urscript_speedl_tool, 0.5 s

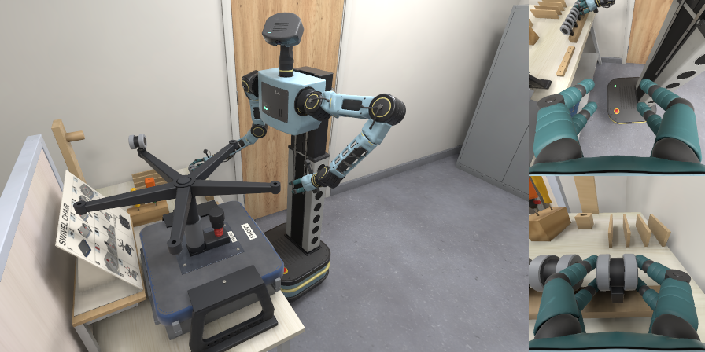R -446 920 1575, -86 28 -42, -43 0 90, 42, tips 18 -29 131, 19 29 131, -19 30 131, -19 -29 131. L 142 730 1105, -41 60 68, 86 0 52, 59, tips 19 38 131, 19 -37 131, -19 -37 131, -19 37 131. Base. Camera 1635, -1 52 85, 100 2 0

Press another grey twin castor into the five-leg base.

speedl(in_tool([0.012, -0.001, -0.002, 0.00, 0.00, 0.00]), a=5) # right
rq_move(195) # right
set_thumb([0.000, 0.026, -0.014]) # right
set_index([0.000, -0.034, -0.024]) # right
set_middle([0.000, -0.035, -0.024]) # right
set_ring([0.000, 0.035, -0.024]) # right
speedl(in_tool([0.000, 0.000, 0.000, 0.00, 0.00, 0.00]), a=5) # left
rq_move(118) # left
set_thumb([0.000, 0.000, 0.000]) # left
set_index([0.000, 0.000, 0.000]) # left
set_middle([0.000, 0.000, 0.000]) # left
set_ring([0.000, 0.000, 0.000]) # left
set_base([0.000, 0.000, 0.000])
